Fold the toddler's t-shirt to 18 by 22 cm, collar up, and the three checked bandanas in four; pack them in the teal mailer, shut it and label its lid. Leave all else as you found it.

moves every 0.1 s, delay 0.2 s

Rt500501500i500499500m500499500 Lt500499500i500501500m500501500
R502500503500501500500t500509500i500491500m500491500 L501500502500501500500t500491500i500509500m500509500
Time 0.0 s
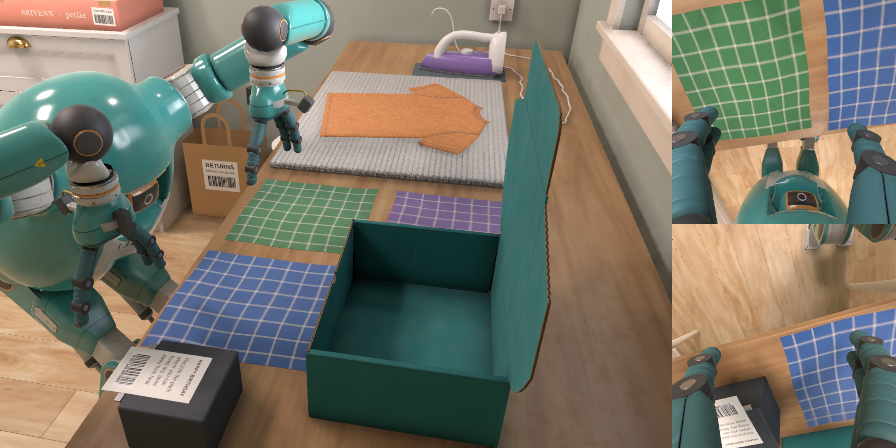C532 R421630419501600500542500591126t500425646i512574647m488574647e356590385 L470618494501600500459500409126t500575645i512426647m488426647e486572566

R505500508500503500500t500512500i500488500m500488500 L503500504500503500500t500488500i500512500m500512500
R509499516500505500500t500511500i500489500m500489500 L506501508500506500500t500489500i500511500m500511500
R513499522500508500500t500508499i500490499m500490499 L508502512500508500500t500492500i500511500m500511500
R517499526500510500500t500506500i500489500m500489500 L510503514500510500500t500493500i500511500m500511500
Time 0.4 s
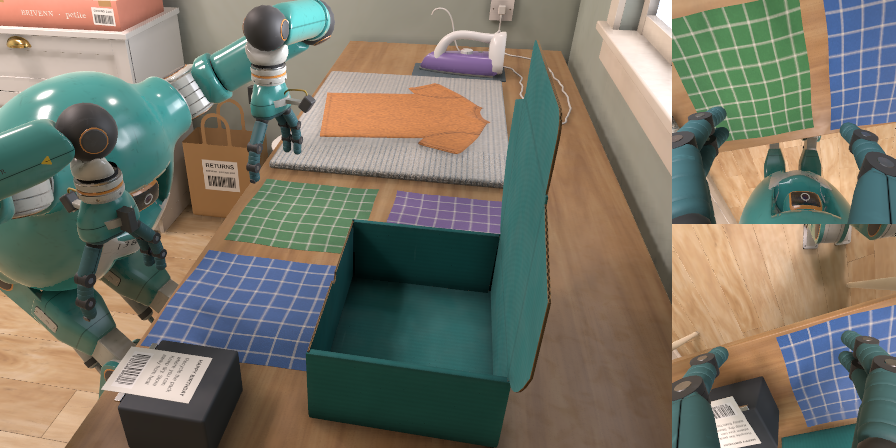C532 R423630422501600500546500589108t500436646i512562647m488562647e360589385 L471618496501600500454500411109t500564646i512438647m488438647e487573568

R519500528500511500500t500506500i500489500m500489500 L511504515500511500500t500494500i500511500m500511500
R520500528501511500500t500506500i500488500m500488500 L512504515500511500500t500494500i500511500m500511500
R520500527501511500500t500507500i500489500m500489500 L512504515500511500500t500494500i500511500m500511500
R521499527500511500500t500508500i500489500m500489500e536492509 L512504514500511500500t500493500i500511500m500511500
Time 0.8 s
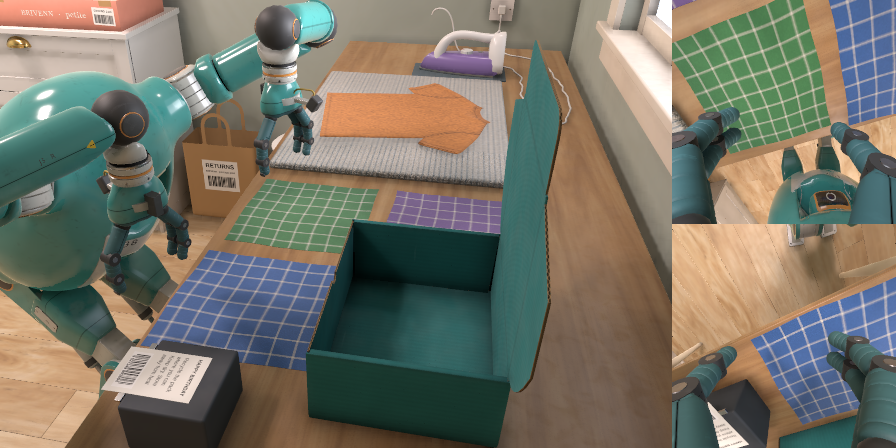C532 R431630434500600500559500581088t500444646i512549647m488549647e375587386 L476620502500600500441500419088t500556646i512450647m488450647e488576575

R521500526500511500500t500508500i500488500m500488500e534491511 L512504514500511500500t500492500i500511500m500511500
R521500525500511500500t500509500i500488500m500488500e532493511 L512504514500512500500t500491500i500512500m500512500
R522500524501512500500t500509500i500495500m500495500e531495512 L512505513500512500500t500491500i500506500m500506500
R522500523501512500500t500509500i500495500m500495500e530495514 L512506513500511500500t500491500i500505500m500505500
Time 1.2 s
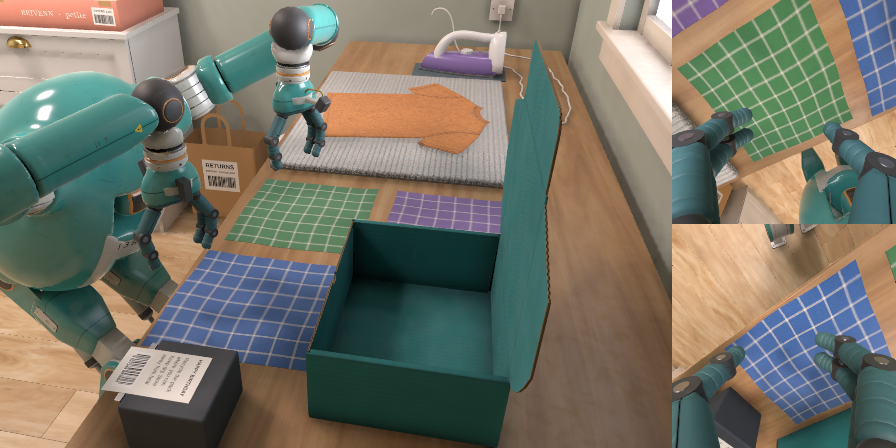C532 R440629445500600500572500570065t500453646i512535647m488535647e391584390 L481621508500600500428500431066t500547646i512464647m488464647e489580581

R522500522500511500500t500511500e528494515 L512506513500511500500t500490500i500504500m500504500
R522500521500511500500t500501500i500498500m500498500 L513506513500511500500t500497500i500501500m500501500
R522500520500511500500t500509498i500491498m500491498 L513506512500512500500t500491498i500509498m500509498
R523501520500512499500t500505500i500499500m500499500 L514506512500512500500t500495499i500501499m500501499
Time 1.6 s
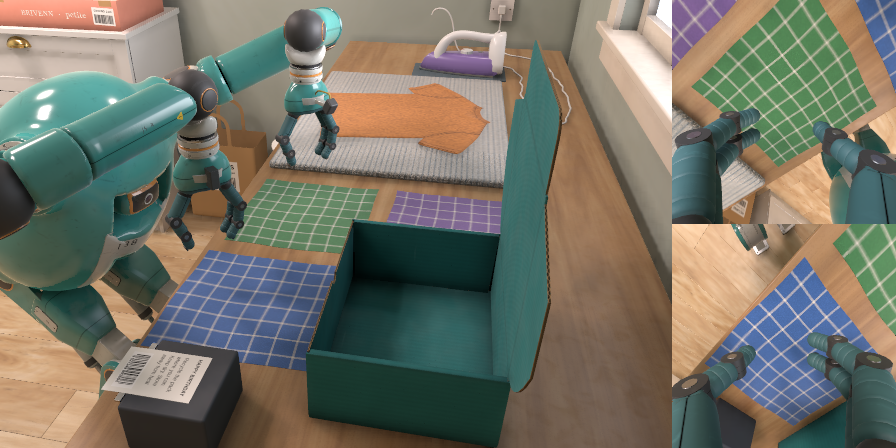C532 R449629455499600500583501556050t500464646i512531647m488531647e404581397 L486624514500600500417500444051t500537646i512469647m488469647e489583587

R525502520500512499500t500509499i500495499m500495499 L514506512500512500500t500491499i500506499m500506499
R526503520500512500500t500501501i500503501m500503501 L515506512500512500500t500499501i500497501m500497501
R526503520500512500500 L516506511500512500500i500498501m500498501e498504510
R527504519500512499500t500498500 L516507511500512500500e497502510
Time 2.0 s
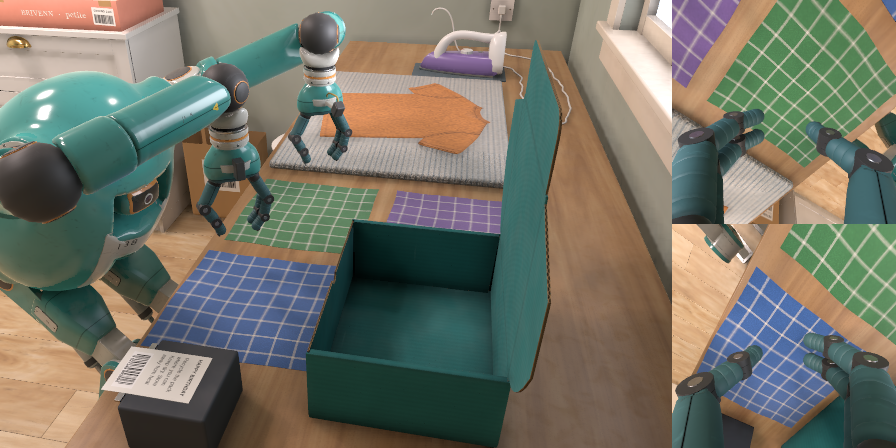C532 R460630464499600500592501540039t500471645i512527646m488527646e415581405 L493627519500600500408500460039t500529645i512473646m488473646e488586592

R527505518500513499500 L516508511500513500500
R528506517500513500500e520499523 L516508511500513499500
R528506517500512500500 L516509511500512499500
R528507516500512499500 L515509510500512500500
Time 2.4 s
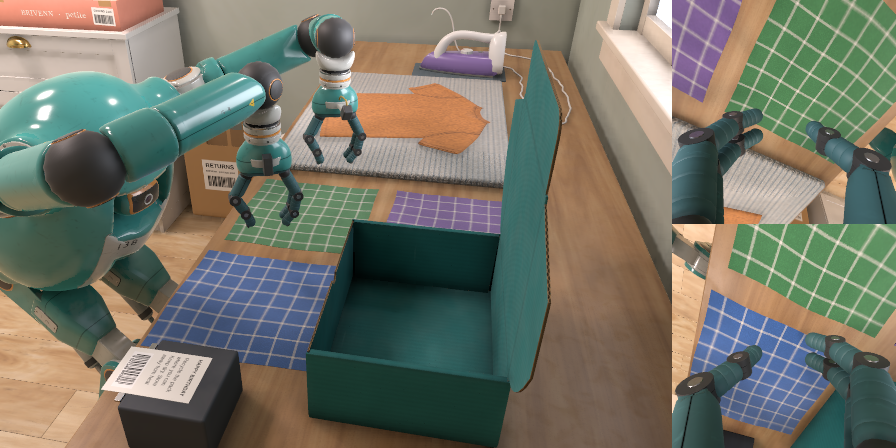C532 R472632472500600500598501522044t500469645i512530647m488530647e424581415 L500630524500600500402500479043t500531646i512471647m488471647e487588596

R527509514500512499500 L515510509500512500500
R527510511500512500500 L514511508500513500500
R527510510500512500500 L513512508500513500500
R525510508500512499500 L511512507500512500500
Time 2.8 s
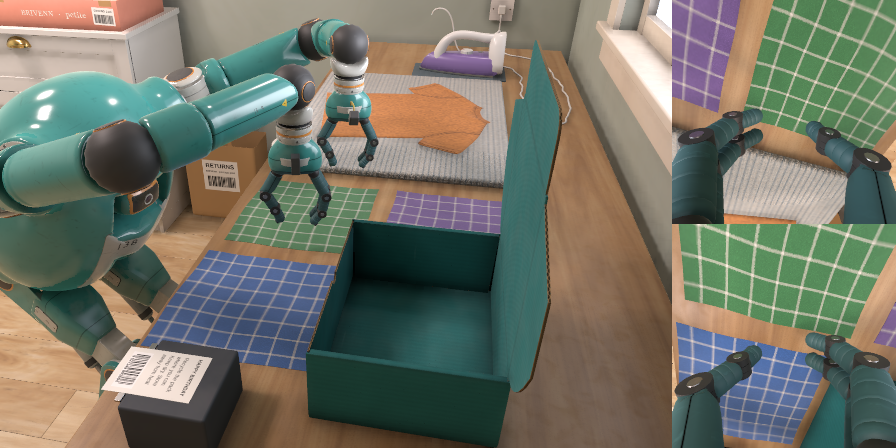C532 R484636478499600500600501503044t500469645i512530647m488530647e432583424 L506635528500600500400500497043t500531646i512471647m488471647e487591599

R524511505500512499500 L510514506500512500500
R522514503500511500500 L508516505500510499500
R520518502500509500500e509509514 L506519504500508499500
R516518501500506499500e507508510 L504517503500506500500
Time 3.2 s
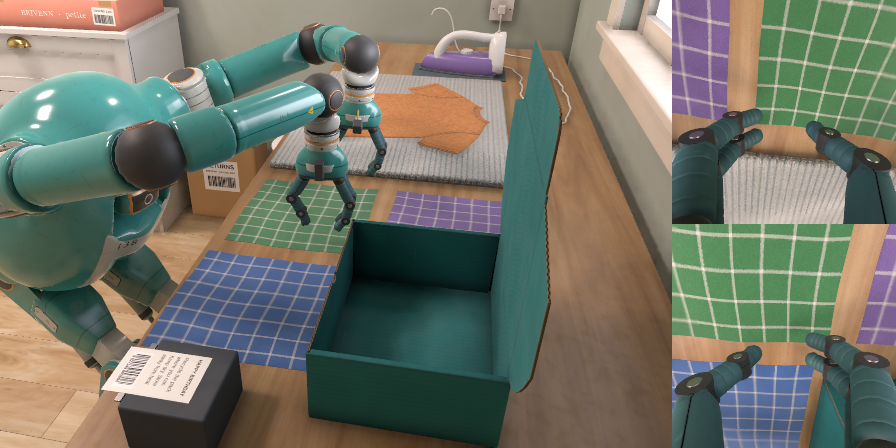C532 R495641480499600500599501486044t500469645i512530647m488530647e438587432 L511641531500600500401500515043t500531646i512471647m488471647e487594601

R512514500500504499500e505507507 L503514502500505500500
R507509499500503500500 L502509501
hold
hold
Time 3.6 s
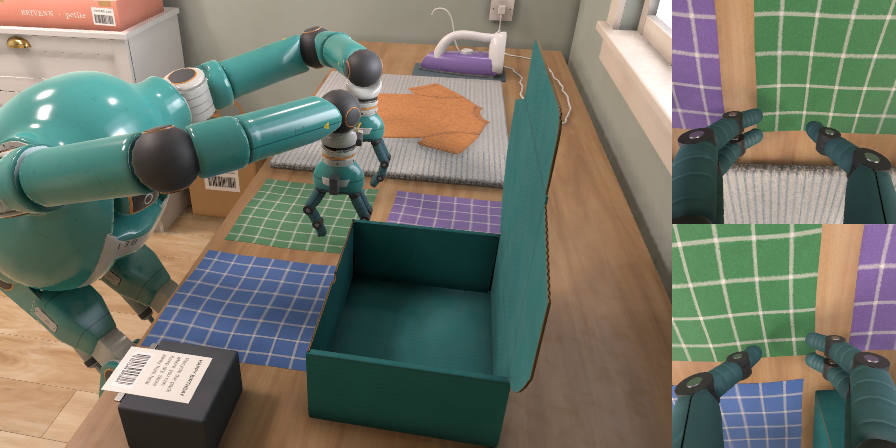C532 R500647480500600500598500478044t500469645i512530647m488530647e440590436 L512647532500600500402500522043t500531646i512471647m488471647e487596602

hold
R500501500500500499500 L500501500
R500502500 L500503500
R499504500 L499506500
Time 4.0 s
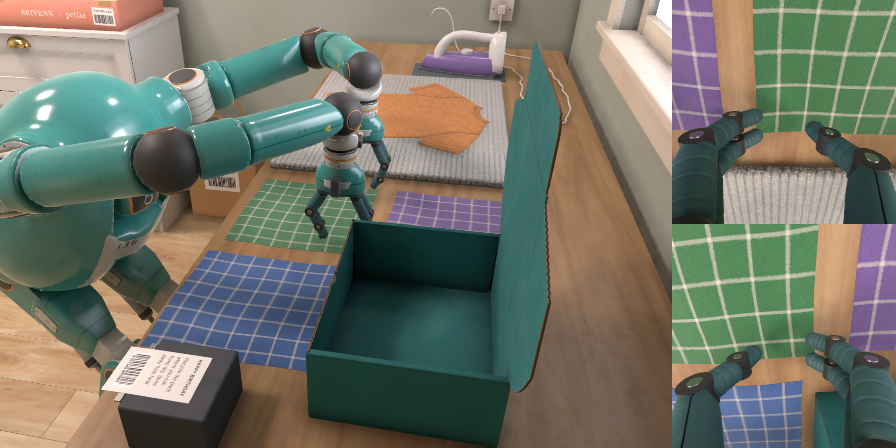C532 R500647480500600500598500478044t500469645i512530647m488530647e440590436 L512647532500600500402500522043t500531646i512471647m488471647e487596602

R499504501500500499500 L499507500500500499500
R499505501 L500508500
R500505501500500499500 L499508500500500499500
R500505501 L499508500
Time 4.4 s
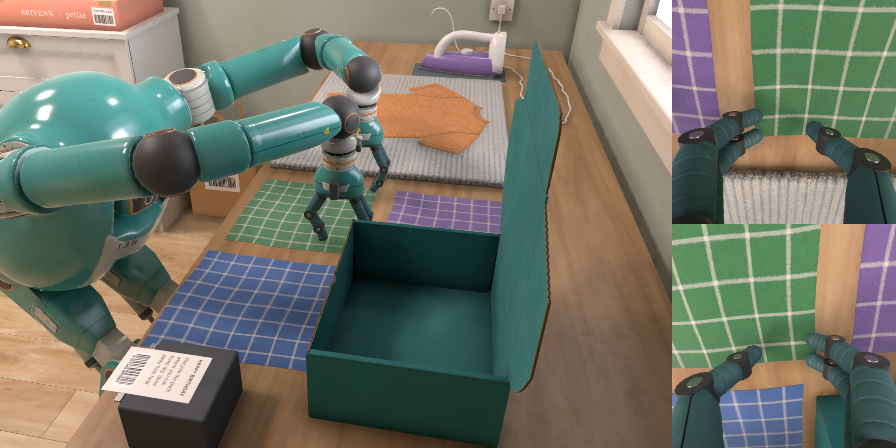C532 R500649480501600500598499478044t500469645i512530647m488530647e440590435 L512650532501600500402501522043t500531646i512471647m488471647e487597603

R499505501500500499500 L500508501499500499500
R499504501 L500506500
L499504500500500499500
R500503500
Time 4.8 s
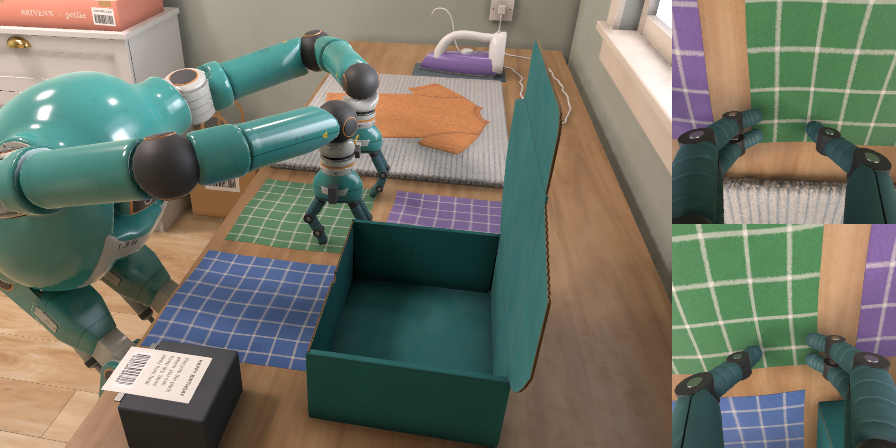C532 R500650481503600500597497478044t500469645i512530647m488530647e440591434 L512653532502600499402502522043t500531646i512471647m488471647e487598604

hold
Rt500500501 Lt500501500
hold
Rt500503501i500495500m500495500 Lt500496500i500505500m500505500
R499503501t500505500 L499504500
R498503501t500505500i500494500m500494500 L498504501i500506500m500506500
